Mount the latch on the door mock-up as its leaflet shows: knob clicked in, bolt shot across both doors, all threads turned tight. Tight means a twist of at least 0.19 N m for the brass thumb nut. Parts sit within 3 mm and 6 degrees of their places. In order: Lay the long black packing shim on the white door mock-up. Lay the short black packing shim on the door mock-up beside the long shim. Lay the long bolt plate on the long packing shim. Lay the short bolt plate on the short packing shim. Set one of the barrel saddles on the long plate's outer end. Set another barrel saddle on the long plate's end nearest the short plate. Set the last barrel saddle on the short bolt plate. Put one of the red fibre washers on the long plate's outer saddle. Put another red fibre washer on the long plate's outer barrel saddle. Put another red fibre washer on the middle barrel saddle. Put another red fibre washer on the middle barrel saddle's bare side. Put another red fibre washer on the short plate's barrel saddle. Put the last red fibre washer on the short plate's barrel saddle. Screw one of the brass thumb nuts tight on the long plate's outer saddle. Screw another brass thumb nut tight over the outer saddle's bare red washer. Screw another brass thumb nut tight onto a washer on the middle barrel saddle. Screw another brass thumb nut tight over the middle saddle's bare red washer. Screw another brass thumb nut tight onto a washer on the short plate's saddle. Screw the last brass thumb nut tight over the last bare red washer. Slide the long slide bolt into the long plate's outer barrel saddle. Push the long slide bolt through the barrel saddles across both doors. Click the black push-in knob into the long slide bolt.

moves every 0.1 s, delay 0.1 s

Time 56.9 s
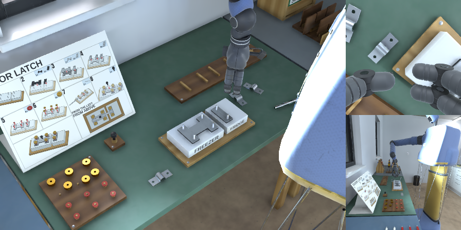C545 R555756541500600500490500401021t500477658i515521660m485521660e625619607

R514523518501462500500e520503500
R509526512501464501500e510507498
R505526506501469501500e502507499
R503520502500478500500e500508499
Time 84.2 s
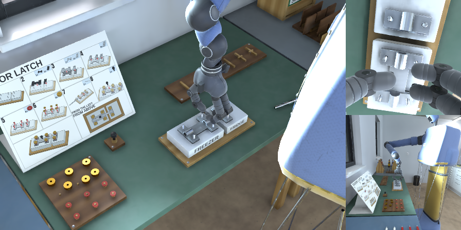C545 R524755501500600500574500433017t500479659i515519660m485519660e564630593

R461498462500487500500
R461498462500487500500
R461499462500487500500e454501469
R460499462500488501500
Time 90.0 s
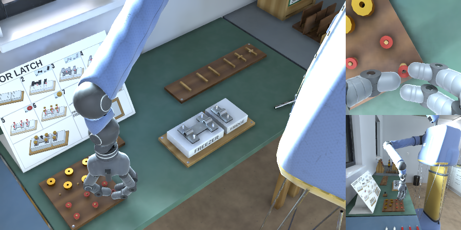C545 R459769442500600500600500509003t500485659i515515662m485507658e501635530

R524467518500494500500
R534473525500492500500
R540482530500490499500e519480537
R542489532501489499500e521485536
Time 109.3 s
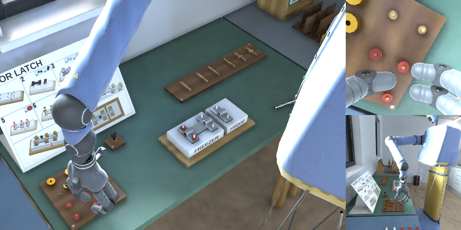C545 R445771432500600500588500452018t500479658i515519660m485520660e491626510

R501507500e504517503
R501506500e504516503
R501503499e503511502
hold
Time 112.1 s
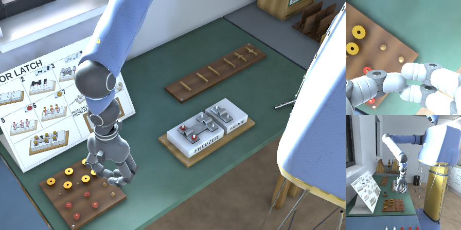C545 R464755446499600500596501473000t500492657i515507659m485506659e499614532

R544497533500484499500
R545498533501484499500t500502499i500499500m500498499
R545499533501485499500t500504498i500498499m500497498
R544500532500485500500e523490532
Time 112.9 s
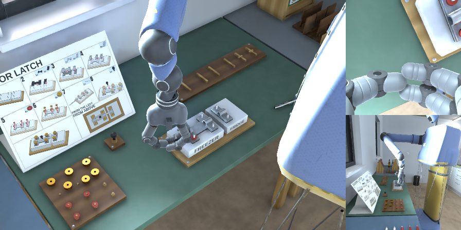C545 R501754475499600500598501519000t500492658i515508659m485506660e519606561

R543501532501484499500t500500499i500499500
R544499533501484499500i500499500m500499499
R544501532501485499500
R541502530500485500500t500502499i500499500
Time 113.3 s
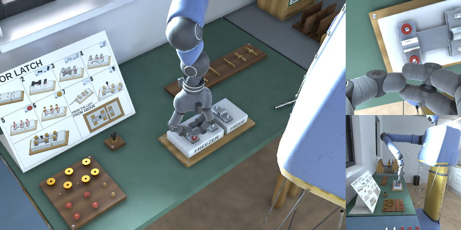C545 R520755489500600500591500541000t500492658i515507659m485506660e533605575

R538504528500485500500t500501500e538498529
R532506523500486499500e541510530
R524507517501487499500e546528530
R515509511501491500500e539531522
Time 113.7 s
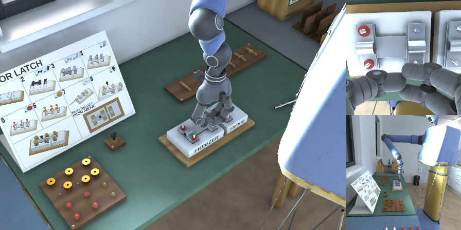C545 R533758499500600500581500559000t500492658i515507659m485506659e550610587

R508510506501495500500e523522512
R503505501e511512505
Re505504503
hold
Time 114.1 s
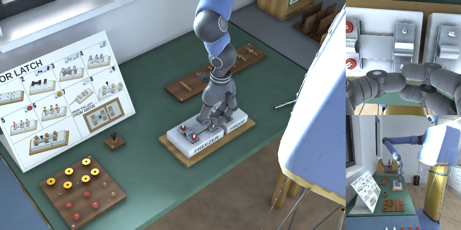C545 R536761501500600500578500562000t500492658i515507659m485506659e555616590

hold
R497493496i500501500e508506504
R491487492500499500500t500497500i500503500m500503500e508509504
R480486483t500491501i500508501m500509501
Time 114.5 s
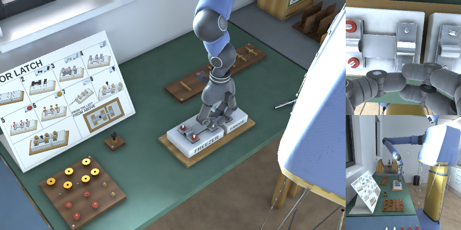C545 R534758500500600500578500563000t500492658i515508659m485506659e557618590

R470489474500499500500t500487502i500511501m500513501
R460492467500498500500t500490501i500510501
R456495464500497500500t500494500i500506500m500507500e455497469
R455496463500497500500e456498467
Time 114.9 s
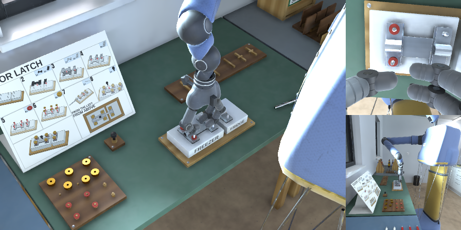C545 R518755488500600500576500565016t500480659i515519660m485518660e539617580

R456497463500497500500
R456498464500497501500
R456499464500498501500
R455499463500498501500e466502464
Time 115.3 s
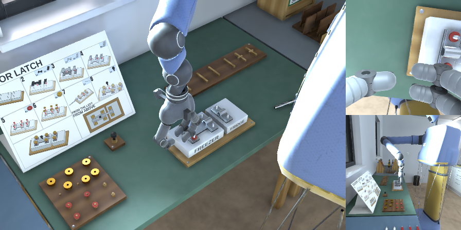C545 R499755473500600500573500568018t500479659i515519660m485519660e523618565

R456499463500497500500
R455498463500497500500
R455498463500497501500
R455499463500497501500
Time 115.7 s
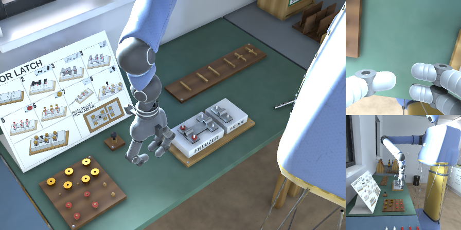C545 R480754458501600500570499571018t500479659i515519660m485519660e509619548

R456500464500497501500
R456503464500498501500e476504459
R456506464500498501500
R459512466500497501500
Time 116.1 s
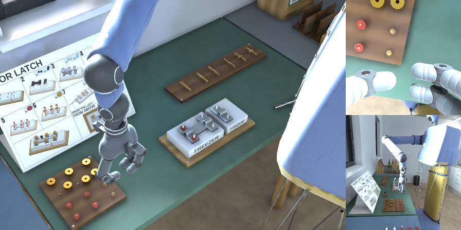C545 R461756443501600500568499573018t500479659i515519660m485519660e498620530

R464518470500497501500
R474523478500498501500
R483524486500498502500
R492520493
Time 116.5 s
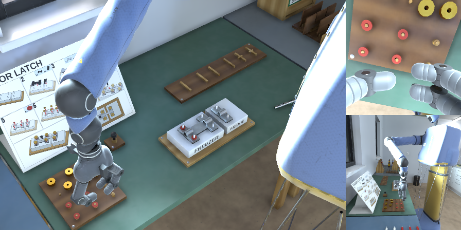C545 R448765433501600500565499576018t500479659i515519660m485519660e493627516

R498515498500499501500
R500507499
R501502499
hold
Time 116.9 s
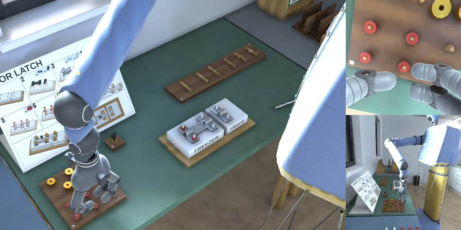C545 R448769433500600500564500577018t500479659i515519660m485519660e493630514

hold
R500501500
R500504500
R501506499
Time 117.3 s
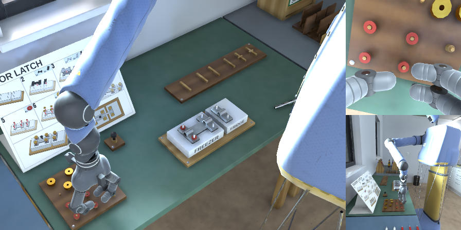C545 R448771433500600500564500577018t500479659i515519660m485519660e493631514

R501507499
R500506499
R500505499
R501503499
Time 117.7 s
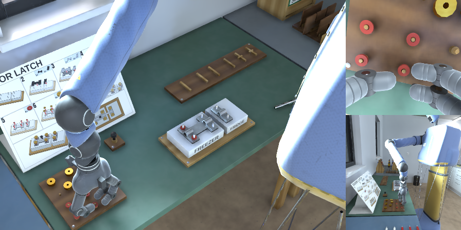C545 R448774433500600500564500577018t500479659i515519660m485519660e493633513

hold
R500500500
Rt500506500i500496500m500496500
Ri500495500m500495500
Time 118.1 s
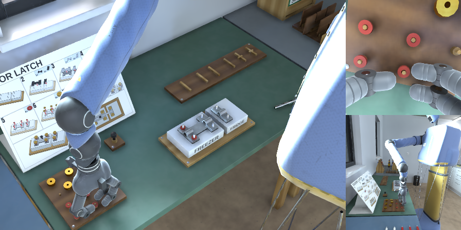C545 R447774433500600500564500577017t500480659i515519660m485519660e493633513

R501499499t500506500i500495500m500495500
Rt500504500i500495500m500495500
Rt500499500i500499500m500495500
Ri500500499m500495500
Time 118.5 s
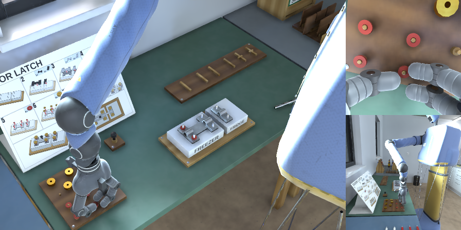C545 R448774433500600500564500577007t500484660i515515661m485513660e493633513

Ri500500499m500495500
Rt500501499i500499499m500500499
Rt500503498i500497499m500500499
Rt500504500i500497500m500498500
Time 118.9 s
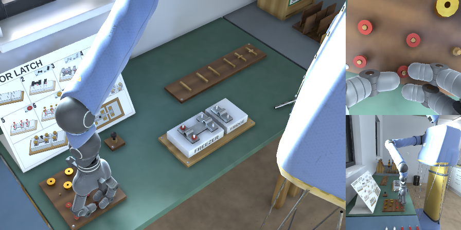C545 R448774433500600500564500577006t500484659i515515660m485510659e493633513

Rt500501500i500499500m500499500
Rt500502499i500498499m500498500
Rt500504497i500496497m500498498
hold
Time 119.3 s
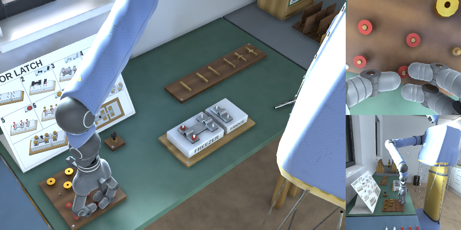C545 R448774433500600500564500577004t500485659i515515661m485508659e493633513

Rt500505497i500494497m500497498
Rm500498500
hold
hold
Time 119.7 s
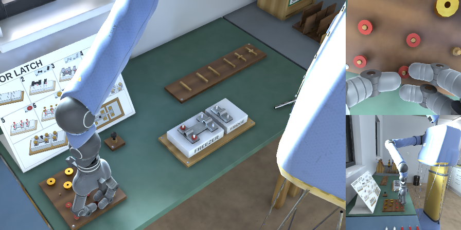C545 R448774433500600500564500577003t500485658i515516660m485506658e493633513

R501490499m500499500
R502480500
R508469506
R517463512500501500500
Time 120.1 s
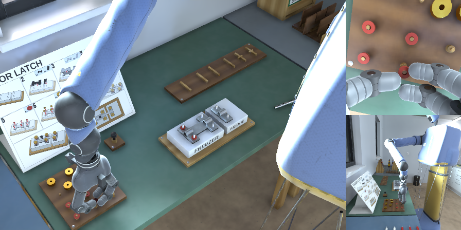C545 R449767434500600500564500576002t500485658i515516661m485505658e494628517

R529467521
R539475529500502500500e516481541
R544484534500503499500e520486544
R546490536500503499500e523492544
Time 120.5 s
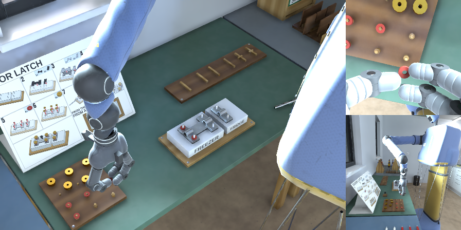C545 R463756445499600500567501575002t500485658i515516661m485505658e500620533

R547496536500503499500e525497542
R547498535500503499500
R547499535500503499500
R547500535500503499500
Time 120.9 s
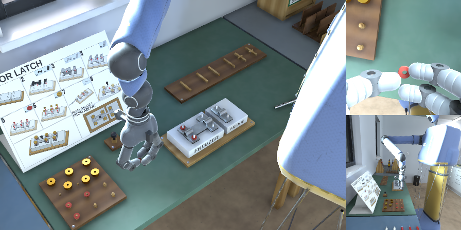C545 R483755461499600500570501572002t500485658i515516661m485505658e511618552

R546500535501503499500
R546500535501502499500e532496537
R547500535500502499500
R546499534500503499500
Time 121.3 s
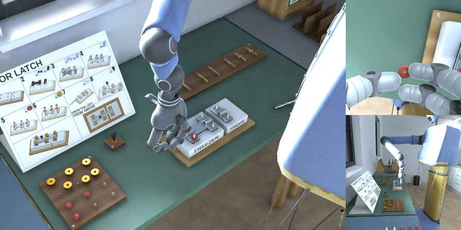C545 R503755476499600500572501569002t500485658i515516661m485505658e526617568

R547500535501503499500t500504498i500492496
R546501535501503499500e543498535
R545503534500503499500e547499534
R541503531500503500500e548500532
